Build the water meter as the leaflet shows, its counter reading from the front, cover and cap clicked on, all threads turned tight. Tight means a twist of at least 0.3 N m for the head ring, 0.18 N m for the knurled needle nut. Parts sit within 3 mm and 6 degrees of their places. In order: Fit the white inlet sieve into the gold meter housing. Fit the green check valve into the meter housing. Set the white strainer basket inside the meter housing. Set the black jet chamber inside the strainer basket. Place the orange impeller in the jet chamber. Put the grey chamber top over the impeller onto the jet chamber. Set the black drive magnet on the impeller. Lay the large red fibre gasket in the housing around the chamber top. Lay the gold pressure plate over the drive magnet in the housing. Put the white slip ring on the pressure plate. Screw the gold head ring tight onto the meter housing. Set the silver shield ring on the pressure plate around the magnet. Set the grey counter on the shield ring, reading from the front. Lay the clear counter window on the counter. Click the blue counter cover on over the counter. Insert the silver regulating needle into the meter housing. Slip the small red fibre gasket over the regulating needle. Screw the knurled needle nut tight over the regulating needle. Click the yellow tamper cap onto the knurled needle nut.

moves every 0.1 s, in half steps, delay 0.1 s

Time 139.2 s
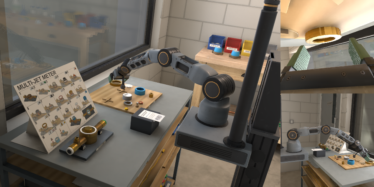C522 R478663686466570562412500452094e549595599

hold
R498500499
hold
hold
R493500508
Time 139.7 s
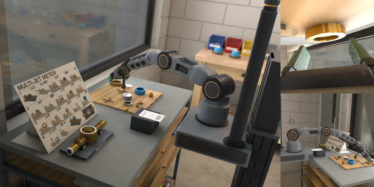C522 R477663688465570563413500451094e549596599

R491504516
R492514514
R495518509
R498520503
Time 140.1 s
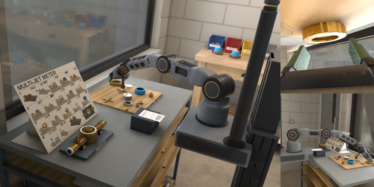C522 R476665690465570563413500451094e549605600

R499518502
R500512500
hold
hold
